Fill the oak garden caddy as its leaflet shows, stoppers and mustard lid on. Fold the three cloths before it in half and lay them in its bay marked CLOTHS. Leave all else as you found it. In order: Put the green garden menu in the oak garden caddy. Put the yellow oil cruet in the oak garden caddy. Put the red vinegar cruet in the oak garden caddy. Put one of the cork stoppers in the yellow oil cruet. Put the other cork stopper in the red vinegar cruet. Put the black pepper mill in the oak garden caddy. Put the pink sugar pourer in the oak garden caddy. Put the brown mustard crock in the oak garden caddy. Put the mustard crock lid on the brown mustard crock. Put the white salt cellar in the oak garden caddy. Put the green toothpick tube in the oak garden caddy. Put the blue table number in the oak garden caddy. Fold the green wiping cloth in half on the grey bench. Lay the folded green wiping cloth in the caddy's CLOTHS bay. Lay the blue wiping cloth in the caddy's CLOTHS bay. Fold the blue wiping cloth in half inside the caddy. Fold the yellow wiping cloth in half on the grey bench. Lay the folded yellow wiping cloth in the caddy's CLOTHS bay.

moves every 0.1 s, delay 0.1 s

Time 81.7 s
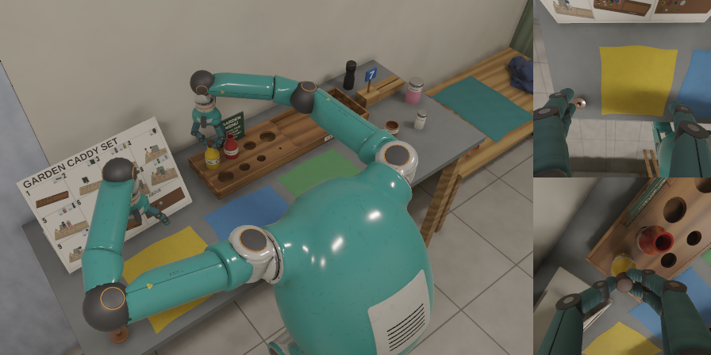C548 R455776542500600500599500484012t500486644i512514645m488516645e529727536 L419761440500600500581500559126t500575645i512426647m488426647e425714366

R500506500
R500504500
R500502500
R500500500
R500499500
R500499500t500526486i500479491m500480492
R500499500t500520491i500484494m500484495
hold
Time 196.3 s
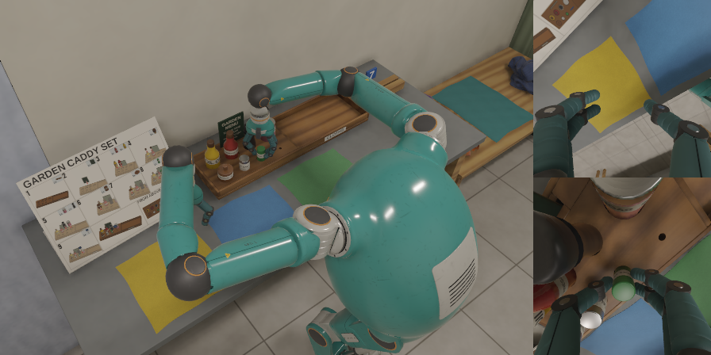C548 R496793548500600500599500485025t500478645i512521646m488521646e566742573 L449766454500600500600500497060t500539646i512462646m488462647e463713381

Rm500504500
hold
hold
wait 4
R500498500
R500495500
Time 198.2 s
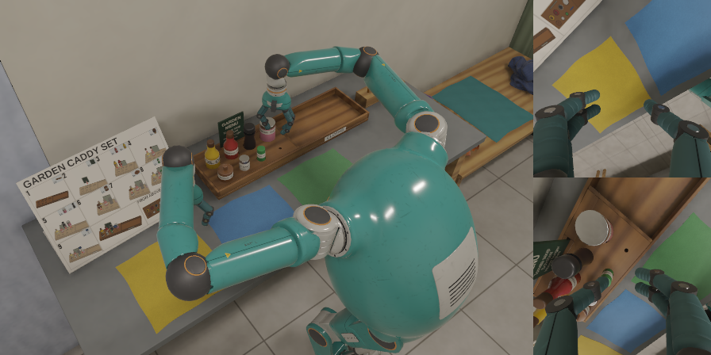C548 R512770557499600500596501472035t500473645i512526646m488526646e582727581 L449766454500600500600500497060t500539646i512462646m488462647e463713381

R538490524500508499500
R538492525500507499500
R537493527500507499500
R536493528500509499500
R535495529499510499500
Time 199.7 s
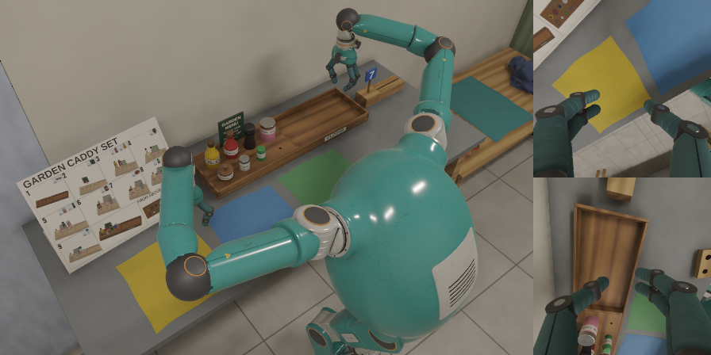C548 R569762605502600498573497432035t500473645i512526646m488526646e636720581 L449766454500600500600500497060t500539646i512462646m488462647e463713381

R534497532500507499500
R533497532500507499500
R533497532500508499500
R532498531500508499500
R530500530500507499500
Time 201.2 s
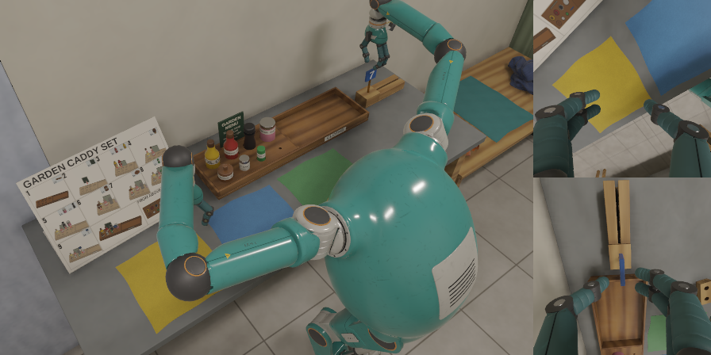C548 R597765633503600496559495419034t500474645i512525646m488525646e642722579 L449766454500600500600500497060t500539646i512462646m488462647e463713381

R500508499m500496500
R501512499502501499500t500501500i500499500m500499500
R501516499502501498500t500504499i500498499m500497499
R501517499t500502500i500498500m500497500
R501516500t500504499i500497500
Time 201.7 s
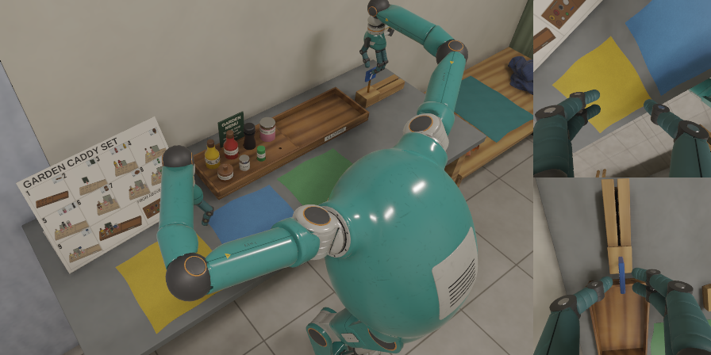C548 R597772633506600499558495419024t500480645i512520646m488520646e643723579 L449766454500600500600500497060t500539646i512462646m488462647e463713381

R501514500t500508498i500493499m500494499
R500510500t500501500i500499500m500499500
R500506500t500498501
Rm500502501
Ri500502501
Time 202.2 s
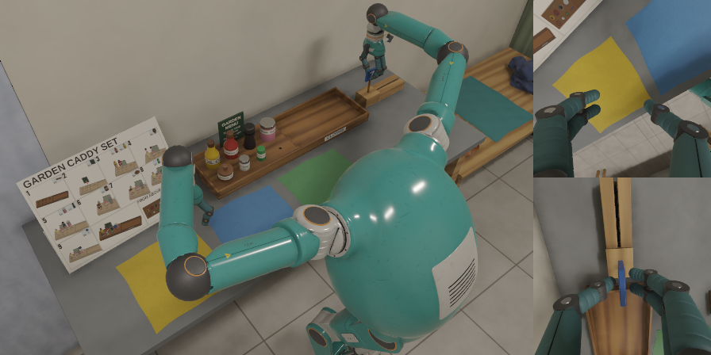C548 R598776633506600499558496419020t500481645i512518646m488518646e644723579 L449766454500600500600500497060t500539646i512462646m488462647e463713381

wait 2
Rt500504500i500495500m500495500
hold
Rt500505500i500495500m500495500
Rt500504500i500495500m500495500
Rt500504500i500495500m500495500
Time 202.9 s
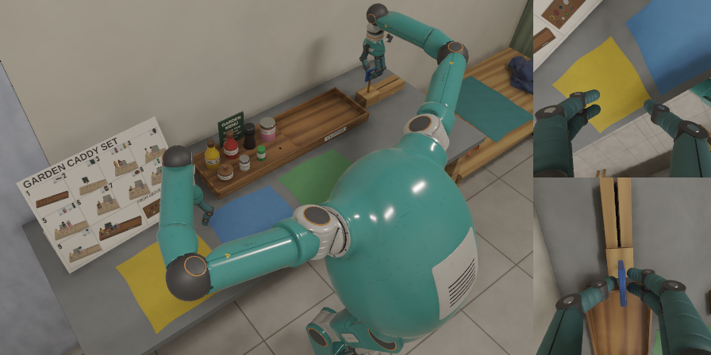C548 R598776633506600499558496419011t500485645i512514647m488514647e644723579 L449766454500600500600500497060t500539646i512462646m488462647e463713381

Rt500504500i500495500m500495500
Rt500504500i500495500m500495500
Rt500499500i500494500m500495500
Rt500505498i500495498m500495498
Rt500512494i500492495m500492495
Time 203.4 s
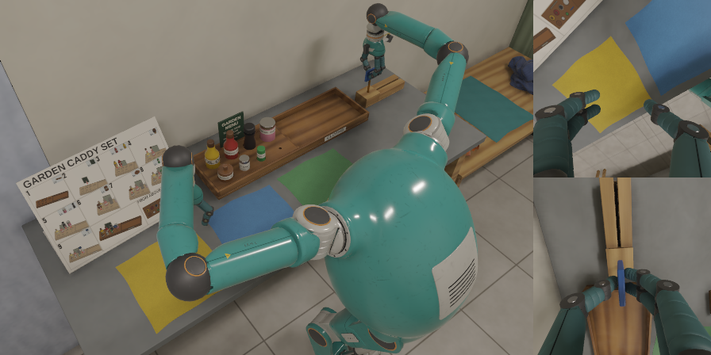C548 R598776633506600499558496419005t500486646i512508647m488508647e644723579 L449766454500600500600500497060t500539646i512462646m488462647e463713381

R500501500t500519491i500489494m500489494
hold
hold
Ri500488495m500488495
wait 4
R500497500
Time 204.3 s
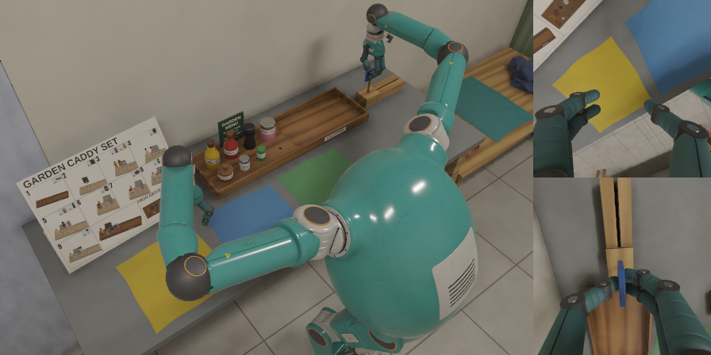C548 R598776633506600499558496419002t500489645i512509646m488509646e644724579 L449766454500600500600500497060t500539646i512462646m488462647e463713381

R500493500
R499486500
R499480500
R498473498e497491499
R497468496
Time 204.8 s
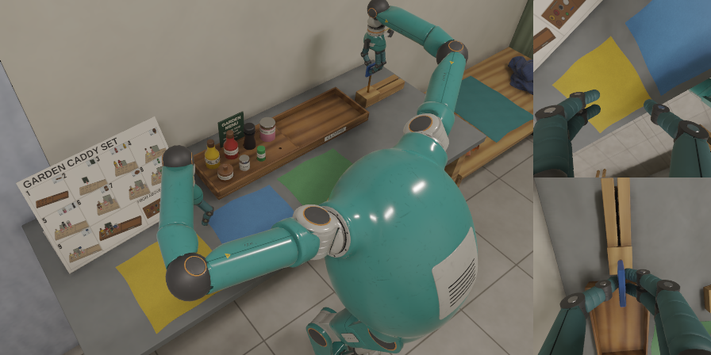C548 R597768633506600499558496419002t500489645i512509646m488509646e643721579 L449766454500600500600500497060t500539646i512462646m488462647e463713381

R490470488499500501500
R481479480497500502500
R473488475
R469495473499500501500
R467498471
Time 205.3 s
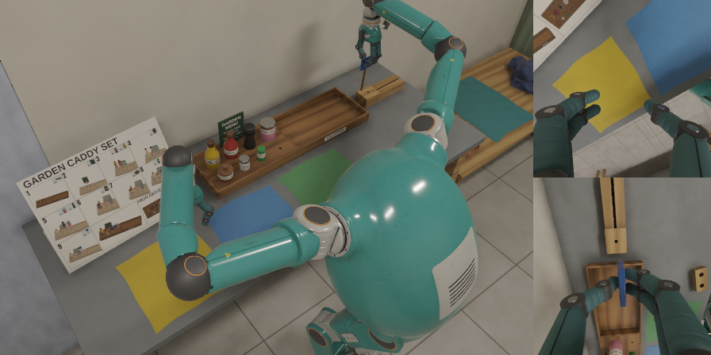C548 R586758622504600496558495419002t500489645i512509646m488509646e640719579 L449766454500600500600500497060t500539646i512462646m488462647e463713381

R467499471
R467499472
R467499472
R467498471
R467499471
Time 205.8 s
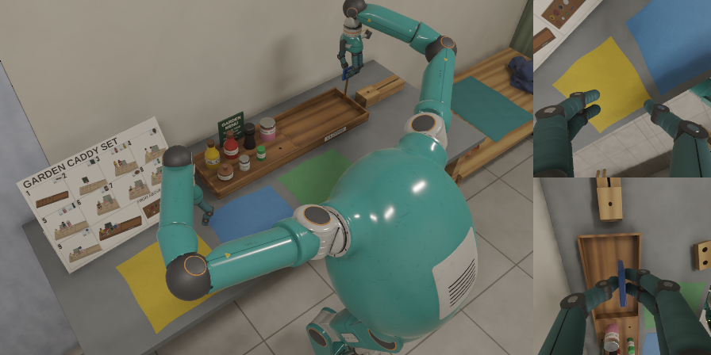C548 R569757607504600496558495419002t500489645i512509646m488509646e633720582 L449766454500600500600500497060t500539646i512462646m488462647e463713381

R467499472e478500505
R467499472e478499504
R467499472
R467500472
R467500472e474495502
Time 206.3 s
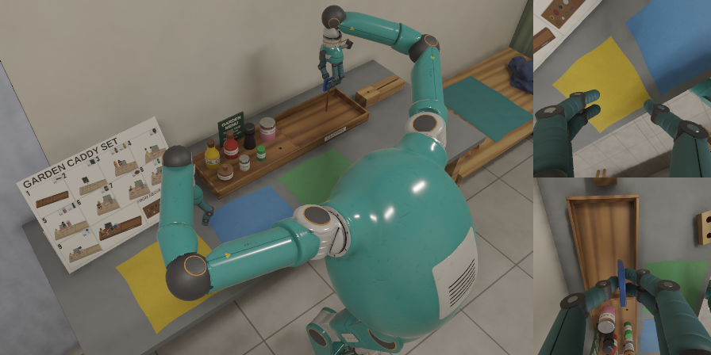C548 R551757592504600496558495419002t500489645i512509646m488509646e619721585 L449766454500600500600500497060t500539646i512462646m488462647e463713381

R468501472e475491500
R467501472500500501500
R467502472
R467502473
R467502473
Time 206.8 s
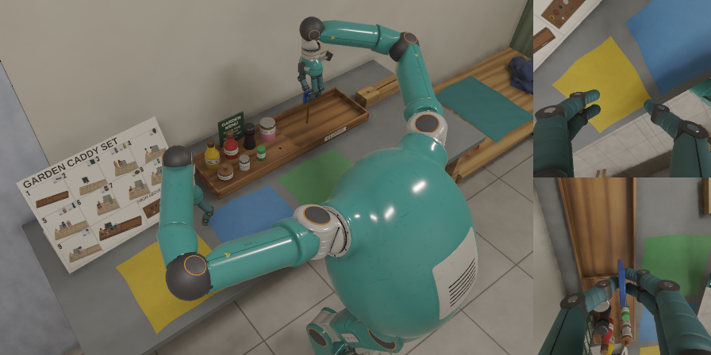C548 R533758577503600496558495419002t500489645i512509646m488509646e603719585 L449766454500600500600500497060t500539646i512462646m488462647e463713381

R467502473
R467502473
R469502475
R472503477
R479505483
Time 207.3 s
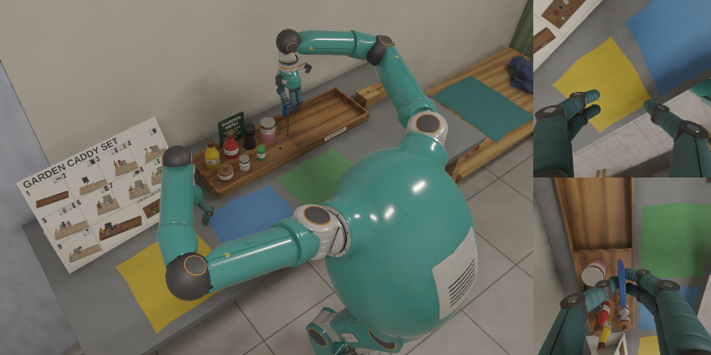C548 R516759563504600496558495419002t500489645i512509646m488509646e585719581 L449766454500600500600500497060t500539646i512462646m488462647e463713381

R487508489
R494509495
R498508498
R500504500
hold
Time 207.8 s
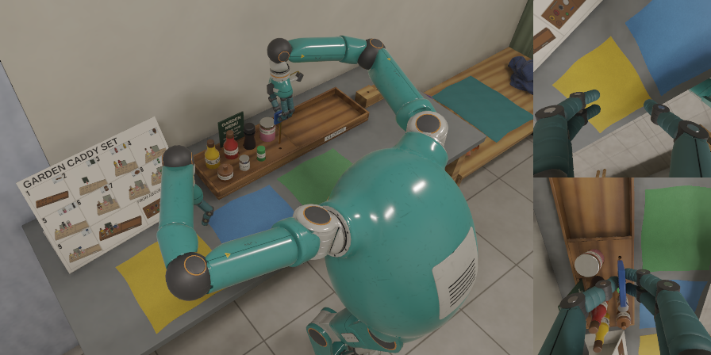C548 R512763560503600496558495419002t500489645i512509646m488509646e581721580 L449766454500600500600500497060t500539646i512462646m488462647e463713381

hold
R500500500
hold
R500501500
R501502499
R501504499
R502505500
R502505500
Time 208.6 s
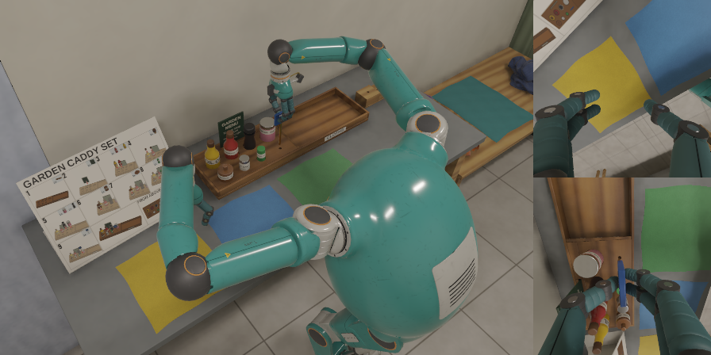C548 R513764560503600496558495419002t500489645i512509646m488509646e581722580 L449766454500600500600500497060t500539646i512462646m488462647e463713381

R501505499
R500505499
R500505500
R500505500
R500506500
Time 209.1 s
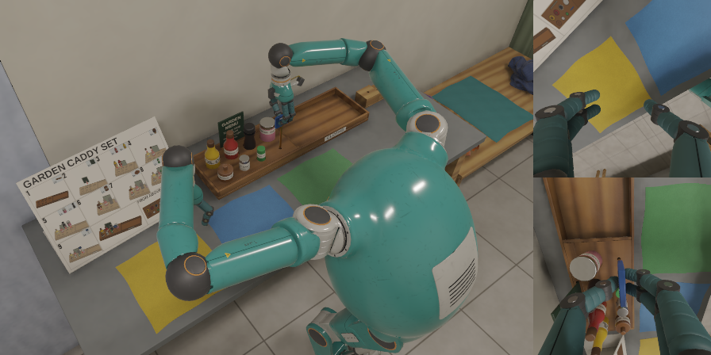C548 R513767559503600496558495419002t500489645i512509646m488509646e582723580 L449766454500600500600500497060t500539646i512462646m488462647e463713381

R500506500
R500506500
R500505500
R500505500
R500505500
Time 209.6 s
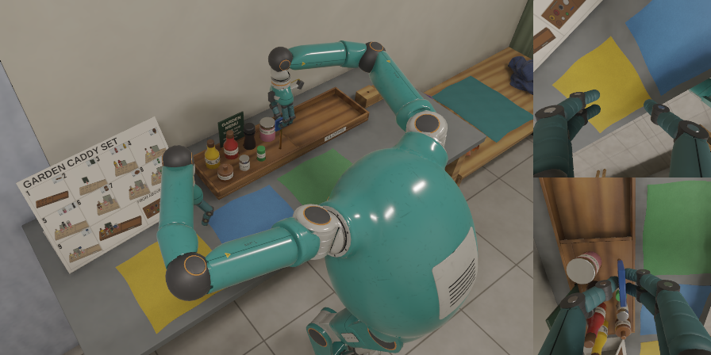C548 R513770559503600496558495419002t500489645i512509646m488509646e582725581 L449766454500600500600500497060t500539646i512462646m488462647e463713381

R500506500
R500506500
R500505500
R500505500
R500506500
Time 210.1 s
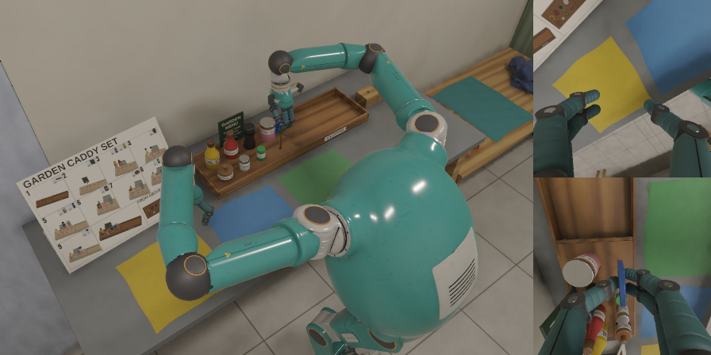C548 R513773559503600496558495419002t500489645i512509646m488509646e582726581 L449766454500600500600500497060t500539646i512462646m488462647e463713381

R500506500
R500505500
R500505500
R500500500
hold
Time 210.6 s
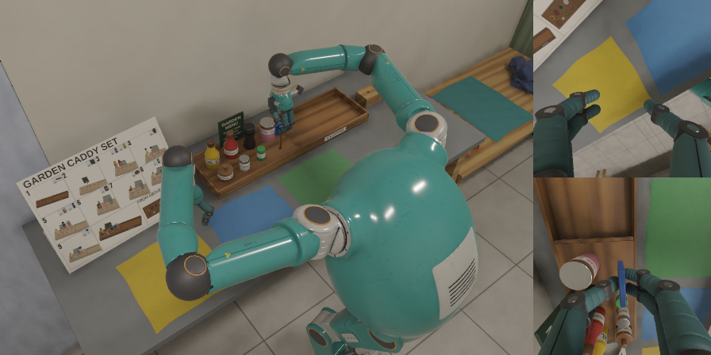C548 R513775559503600497558495419002t500489645i512509646m488509646e582727581 L449766454500600500600500497060t500539646i512462646m488462647e463713381

hold
hold
hold
hold
Rt500514494i500489495m500489495 L502500502500501500500t500501500i500499500m500499500
Rt500506497i500495498m500495498 L504501505500502500500
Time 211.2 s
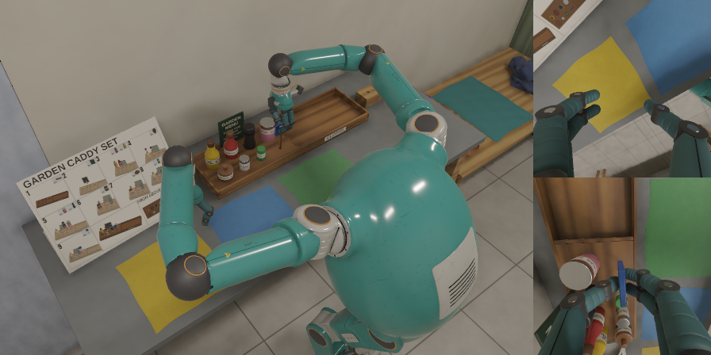C548 R513775559503600496558495419002t500489645i512509646m488509646e582727581 L449766455500600500600500497060t500539646i512462646m488462647e462713381

Rt500499500i500501500m500501500 L508502510500504500500
Rt500498500i500502500m500502500 L511503515500506500500
Rt500497500i500503500m500503500 L516504521500508500500
R500500500t500497500i500504500m500504500 L519505526500510500500
R500497500t500490500i500510500m500510500 L522506529500512500500
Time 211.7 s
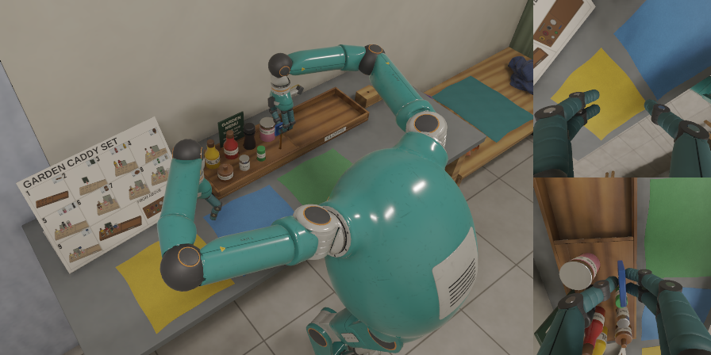C548 R513775559503600496558495419009t500486645i512512646m488512646e582727581 L456768464500600500599500484062t500540646i512461646m488461647e458713389

R500493500t500483500i500518500m500518500 L525506531500513500500
R500486500t500476500i500524500m500524500 L526506532500513500500
R501480498i500520500m500520500 L525507532500513500500e488500538
R506477493500499500500t500489500 L526508530500513500500
R512479485501498501500 L527508529500513500500
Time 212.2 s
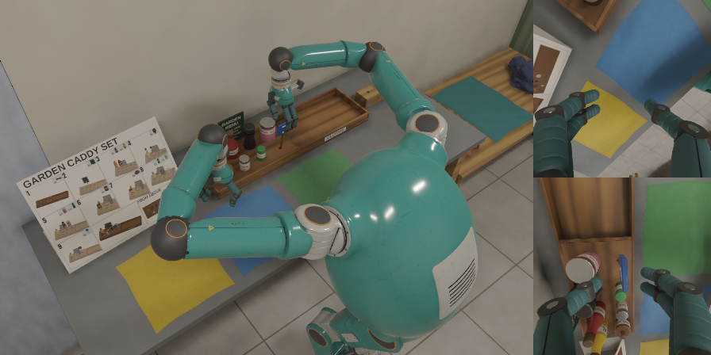C548 R514767558503600496559495419058t500461645i512537647m488537647e582723581 L470772481500600500592500461062t500540646i512461646m488461647e450714408

R520490477501497502500 L529510527500513500500
R525501470501496502500 L530510526501513500500
R526512469502496501500 L531511525501512500500
R523519471501495501500 L530512524500512500500e500503539
R519526476500495501500 L528512522500512500500
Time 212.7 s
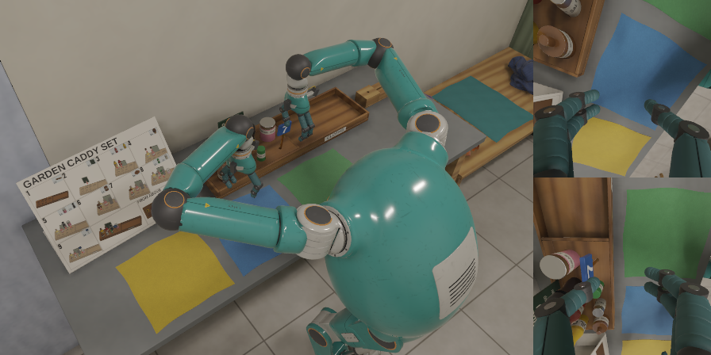C548 R526769544500600500564500423061t500460645i512539647m488539646e588723583 L486777495500600500580500440062t500540646i512461646m488461647e448717430

R514529481500495500500 L526510520500511500500
R510525486500496500500 L522508516501508499500
R507521490499497500500 L517507512500506499500
R505514493499498500500 L512505508500505500500
R503509496 L507503505
